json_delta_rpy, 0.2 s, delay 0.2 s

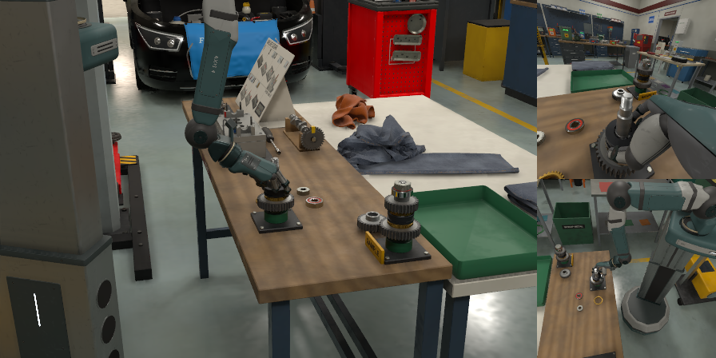R 242 -425 90, 53 -17 -83, -30 -95 0, 30, tips 19 19 124, 15 83 124, 6 45 63. Base. Camera -1202 -833 698, 90 26 -36, 27 -96 -2

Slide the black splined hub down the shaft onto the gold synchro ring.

{"arm": {"grip": 0.18, "thumb": {"thumb_x": -1.7, "thumb_y": -42.2, "thumb_z": 15.1}, "index": {"index_x": -4.5, "index_y": 45.9, "index_z": 13.2}}}
